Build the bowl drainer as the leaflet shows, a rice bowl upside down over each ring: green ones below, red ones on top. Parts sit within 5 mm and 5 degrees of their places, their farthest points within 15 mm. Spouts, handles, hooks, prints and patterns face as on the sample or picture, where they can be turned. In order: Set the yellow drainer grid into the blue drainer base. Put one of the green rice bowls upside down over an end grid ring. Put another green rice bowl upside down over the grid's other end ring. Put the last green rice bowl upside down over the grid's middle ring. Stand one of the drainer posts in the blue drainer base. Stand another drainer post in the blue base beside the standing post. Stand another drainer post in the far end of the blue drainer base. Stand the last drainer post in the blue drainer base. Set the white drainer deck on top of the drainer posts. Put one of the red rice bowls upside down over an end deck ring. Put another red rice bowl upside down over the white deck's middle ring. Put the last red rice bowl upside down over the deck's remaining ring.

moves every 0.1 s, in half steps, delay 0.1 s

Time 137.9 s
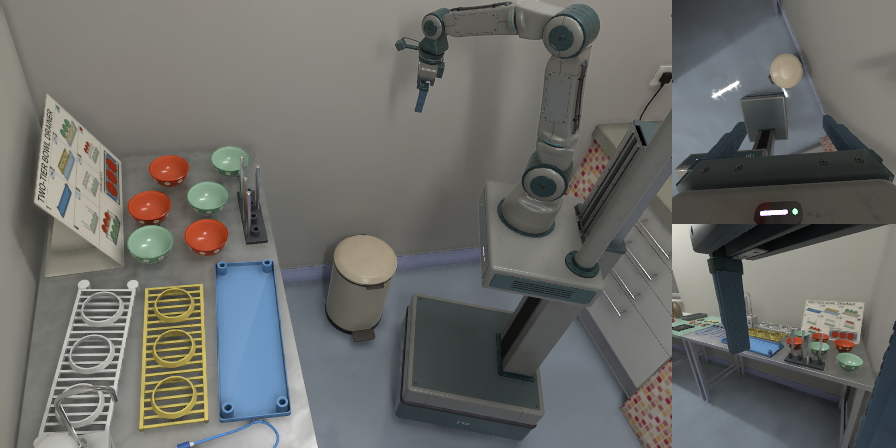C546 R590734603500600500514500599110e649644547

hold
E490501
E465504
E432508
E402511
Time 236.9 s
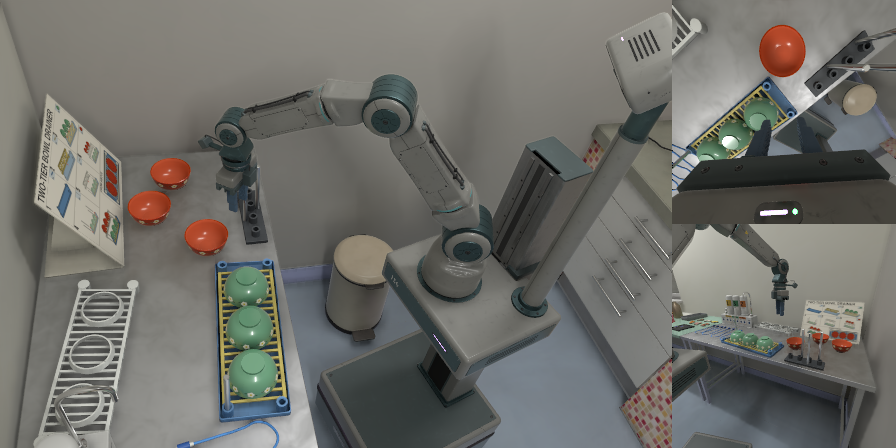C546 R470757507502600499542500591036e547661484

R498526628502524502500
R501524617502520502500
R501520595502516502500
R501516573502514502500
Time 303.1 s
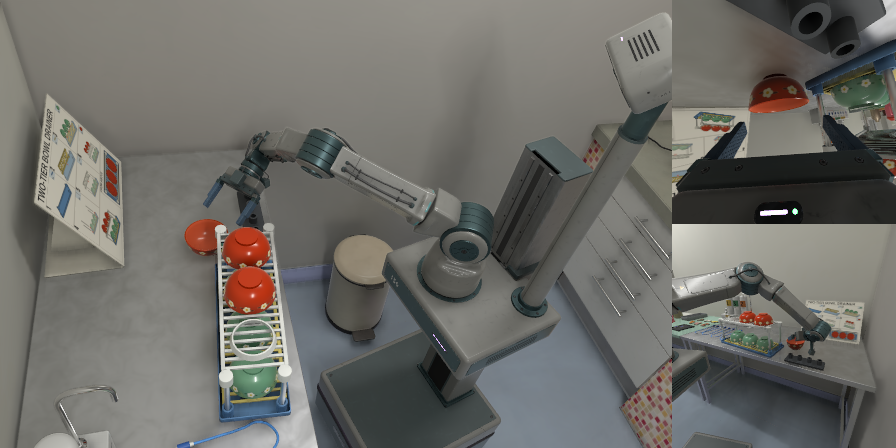C546 R455793527454550426583495445110e518715507

R495520505507494503500
hold
R500502500
R500500500500500500500
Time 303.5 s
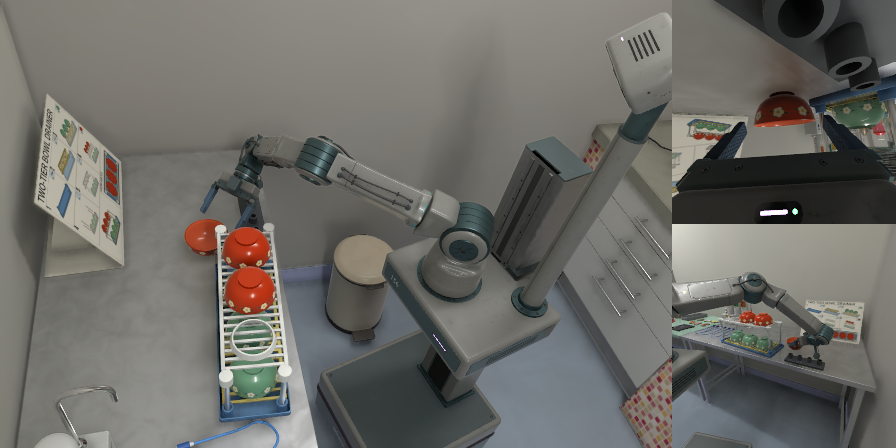C546 R454799529458553426587500451110e517721509

hold
hold
hold
R494510491
R487520480
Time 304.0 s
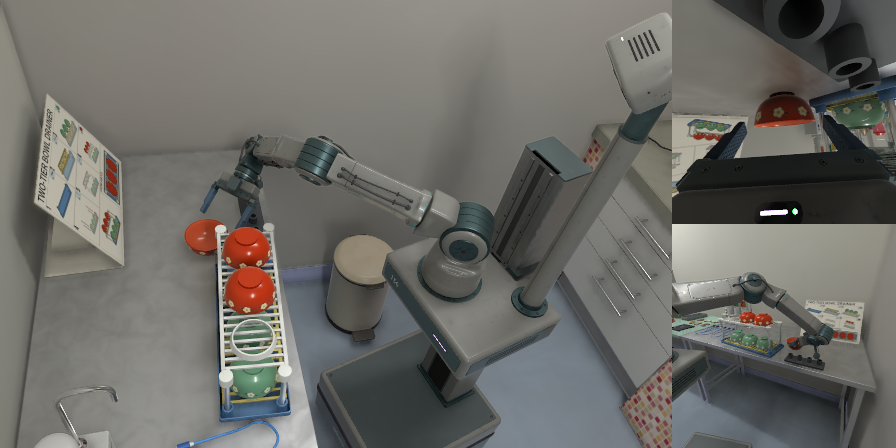C546 R454799529458553426587500451110e517721509

R481528471
R478530465e488524478
R478528465
R480524467
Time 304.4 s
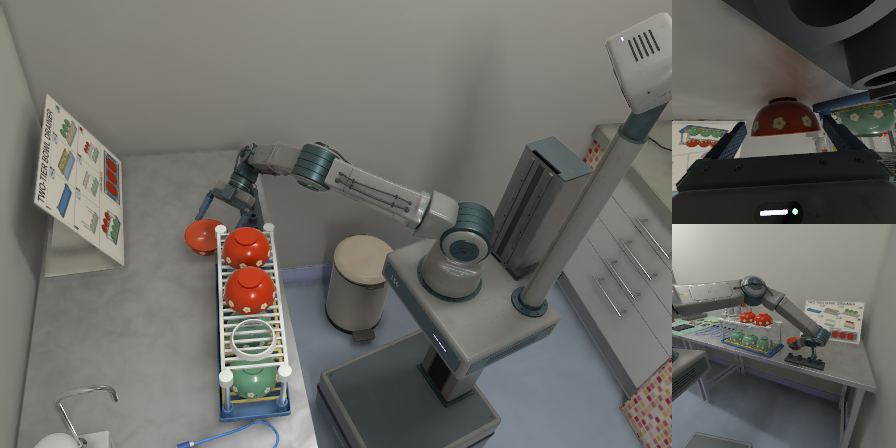C546 R451804524458553426587500451110e516725506

R483516472
R488512478
R494506487
hold
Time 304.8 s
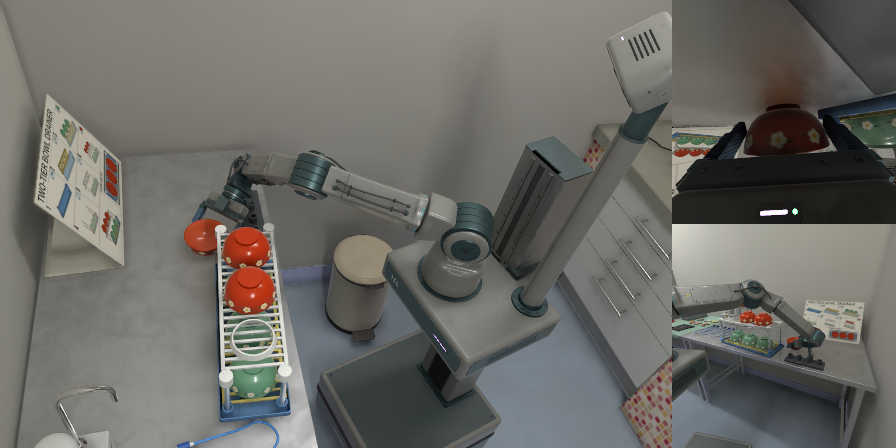C546 R446808517458553426587500451110e514728502

hold
R500500500500500500460
R500500500500500500460
R500500500500500500460
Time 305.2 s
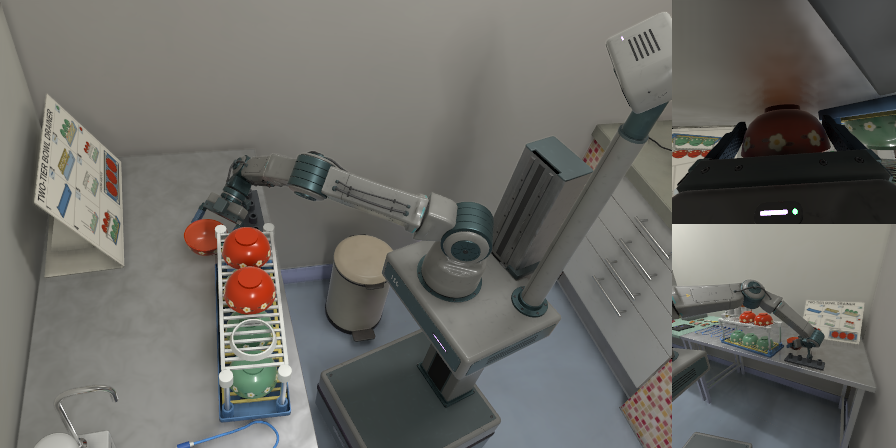C546 R446809516458553426587500451108e514728502

R500500500500500500490
R500500500500500500490
R500500500500500500490
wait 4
R500486500
R500470500
R500446500498502498500
R498428502495506497500
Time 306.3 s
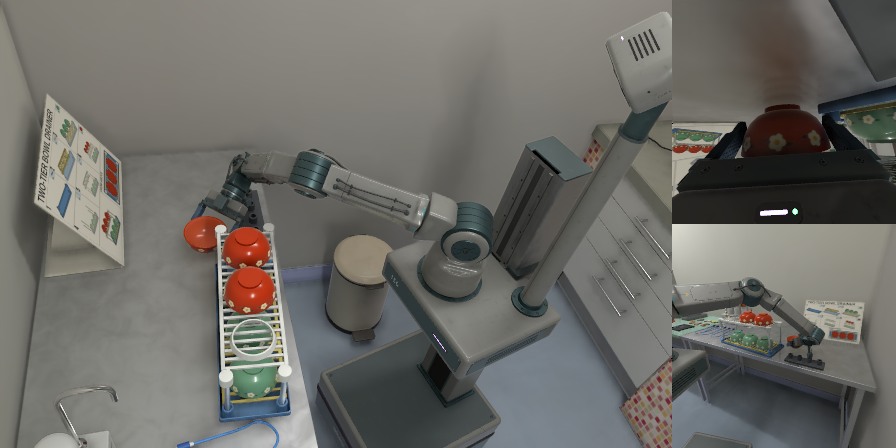C546 R446805516458553426587500450107e514725501

R497416505491514491500
R494408503483522484500
R490400504474534478500
R488396504467542471500
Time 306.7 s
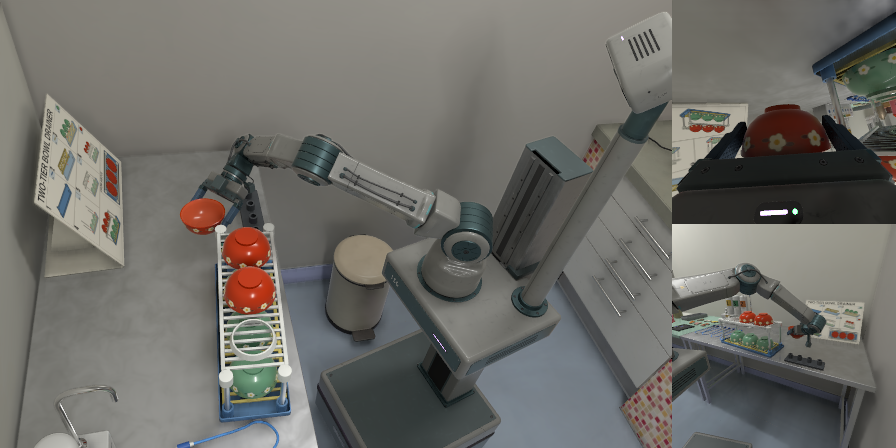C546 R445786517453550427579487440107e516713499

R491400497462546468500
R494406489458546468500
R497414478457546470500
R498422472457544470500
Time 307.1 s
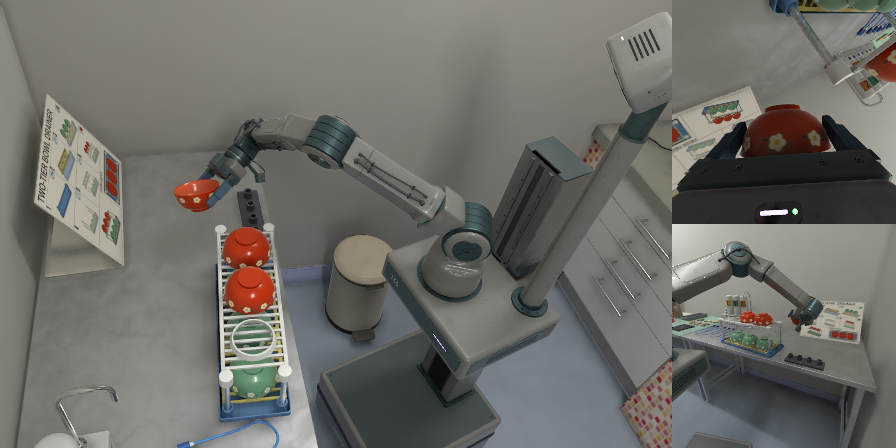C546 R443765516439542432548452427107e521696496

R502428463455542471500
R505434455453542471500
R508440446451542471500
R511446440449542472500
